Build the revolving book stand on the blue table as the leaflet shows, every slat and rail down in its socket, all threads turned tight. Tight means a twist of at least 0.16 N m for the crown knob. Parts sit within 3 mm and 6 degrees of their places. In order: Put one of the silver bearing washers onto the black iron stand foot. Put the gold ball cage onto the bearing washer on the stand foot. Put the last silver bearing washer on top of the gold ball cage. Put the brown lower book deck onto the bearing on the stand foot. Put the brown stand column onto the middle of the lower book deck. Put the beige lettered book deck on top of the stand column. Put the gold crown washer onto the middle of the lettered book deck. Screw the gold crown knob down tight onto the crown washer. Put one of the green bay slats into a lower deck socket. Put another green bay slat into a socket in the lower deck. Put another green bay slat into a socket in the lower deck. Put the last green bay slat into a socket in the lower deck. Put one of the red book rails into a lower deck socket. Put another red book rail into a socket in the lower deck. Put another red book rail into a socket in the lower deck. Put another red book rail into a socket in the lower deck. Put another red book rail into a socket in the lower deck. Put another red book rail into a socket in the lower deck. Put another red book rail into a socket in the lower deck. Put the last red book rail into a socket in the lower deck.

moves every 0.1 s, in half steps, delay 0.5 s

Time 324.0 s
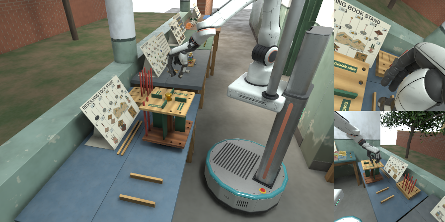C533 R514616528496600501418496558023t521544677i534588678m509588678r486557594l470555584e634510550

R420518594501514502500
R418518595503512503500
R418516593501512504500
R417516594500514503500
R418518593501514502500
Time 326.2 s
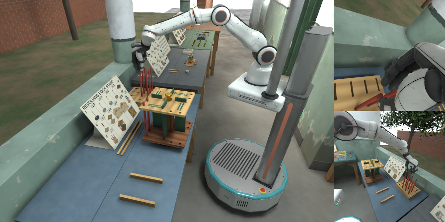C533 R453635597500600500442500581023t521544677i534588678m509588678r486557594l470555584e576545564

R504518499
R504526499
R503526500
R503520500
R503514500
hold
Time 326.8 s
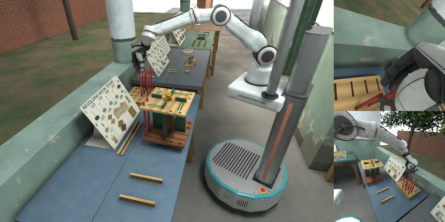C533 R453635597500600500442500581023t521544677i534588678m509588678r486557594l470555584e576545563

hold
hold
R503498500t500506500i500495500m500494500
hold
Rt500506500i500495500m500494500
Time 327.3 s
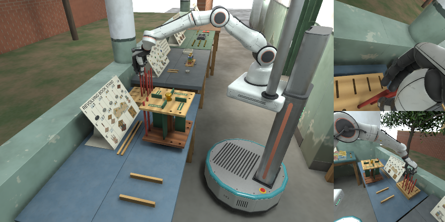C533 R453642596500600500442500581023t521544677i534588678m509588678r486557594l470555584e575547564

Rt500506500i500495500m500494500
Rt500506500i500495500m500494500
Rt500506500i500495500m500494500
Ri500495500m500495500
Rt500504498i500498499m500498499r500500499
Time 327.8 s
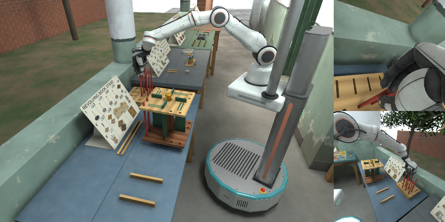C533 R453643596500600500442500581013t522549677i534584678m509583678r486557594l470555584e575547563

Rt500508497i499497498m499498498r500500497l500501498
Rt501512496i498496498m499497497r500500496l501500496
Rt501510497r500500496l501501496
Ri499494498r500500496l501501496
Ri499493497m500497499r500500496l501501496
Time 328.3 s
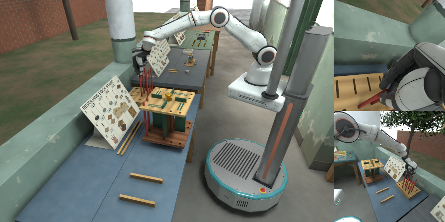C533 R453642596500600500442500581002t522554678i534579679m509576679r486557594l470555584e575547563

Rr500501496
Rt501505498i498495498m501500500r500501496l500501497
Rr500501496l500501497
Rr500501496l500501497
hold
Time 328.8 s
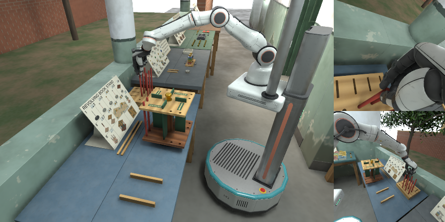C533 R453643596500600500442500581000t521557676i534580678m508574677r486557588l470557579e575547563

Rr500502498l500501498
hold
Rt502506499r499502498l500501499
Rr499502498
Rt502507498
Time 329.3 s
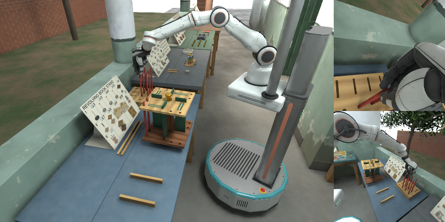C533 R453643596500600500442500581000t521557676i534580678m509574677r486558582l470558574e575547563

R503486500
R503468500i499493498
R503448500
R504436499i498492498
R508424488t501507498
R513406468498496501500
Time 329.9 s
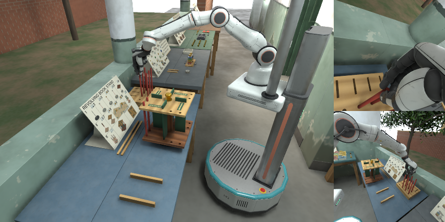C533 R453642596500600500442500581000t521557676i534580678m509574677r486561580l469559572e575547563

R521398441498494501500
R528400419500492500500t502508497m500499500
R532408402501490502500
R536414397500490503500
R537420395498490501500
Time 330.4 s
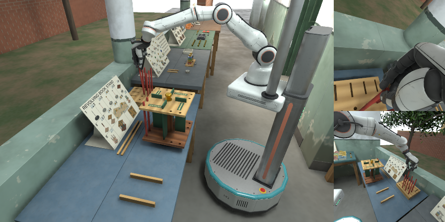C533 R453626594499600500441500581000t521557676i534580678m509574677r486561580l469559572e578543563

R539426391499490498500
R542430389499492498500
R545434386499492498500
R547438385500494500500
R550442382499494498500t502508498i498492497m500501501
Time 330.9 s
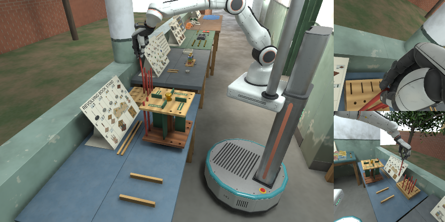C533 R460601570496600500435497576000t521557676i534580678m509574677r486561580l469559572e590530555

R552446382499494498500
R552450382499494498500
R551450381499496498500
R552454382499496498500
R554460381499494498500
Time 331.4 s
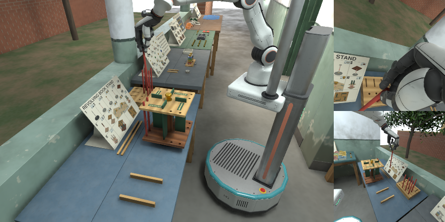C533 R471583539495600500430496571000t521557676i534580678m509574677r486561580l469559572e601523546

R557464378500494497500
R557472378500494497500
R559480374499492498500
R558500383500488500500
R557524391502486499500
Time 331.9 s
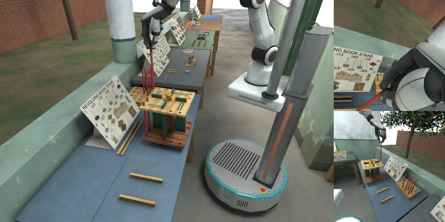C533 R485569507494600500427496568000t521557676i534580678m509574677r486561580l469559572e607521537

R550540411502488496500
R540546432502490496500
R528542458500492497500
R513532481
R505518496
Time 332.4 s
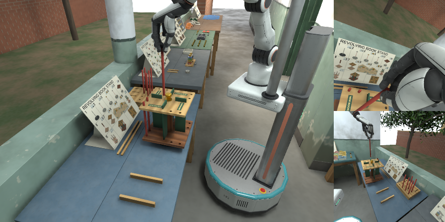C533 R500565474494600501422495562000t521557676i534580678m509574677r486561580l469559572e609524525

R501508502t502506498i499493497
Rt502505499i499494498m500501501
hold
Ri498494498
Rm500501500
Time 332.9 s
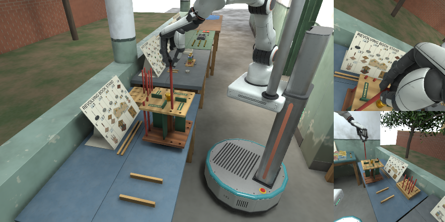C533 R508575460496600503418495556000t521557676i534580678m509574677r486561580l469559572e612526519

hold
R501500504
hold
hold
hold
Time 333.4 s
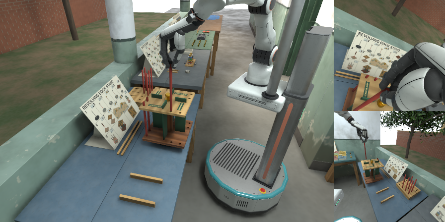C533 R508576460496600502418496556000t521557677i534580678m509574678r486561580l469559572e612526519

R502502506
R502506509497500500500
R502506509
R502502509
R502500506498500501500
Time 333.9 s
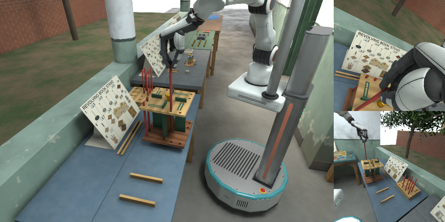C533 R508576460496600502418496556000t521557677i534580678m509574677r486561580l469559572e612526519

hold
R501498502
hold
hold
R501500507
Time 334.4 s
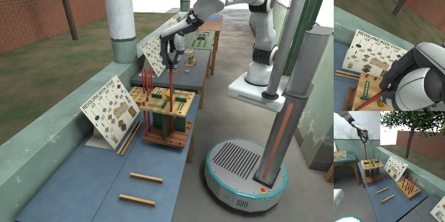C533 R508578462496600501418497557000t521557677i534580678m509574677r486561580l469559572e613524521

R501500510
R499502508
R501502504
R501504504
R501504504
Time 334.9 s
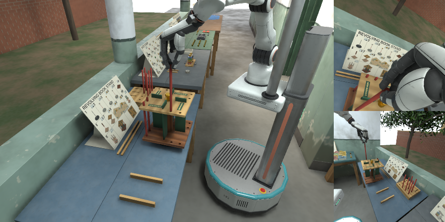C533 R508578462496600500418497556000t521557677i534580678m509574677r486561580l469559572e613524521

R500506503
R501508502
R503512503
R503510503
R501504502
